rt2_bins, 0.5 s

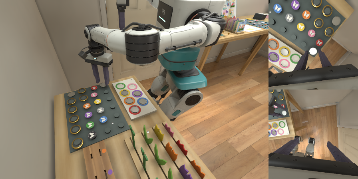R 348 -134 1030, 0 0 -100, 0 -100 0, 128. L 480 125 840, 0 0 -100, 88 -47 0, 45. Base. Camera 398 703 1285, -12 -74 -67, -99 14 2

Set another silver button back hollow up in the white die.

0 128 128 128 128 128 128 0 128 128 120 128 128 128 191 128 128 128
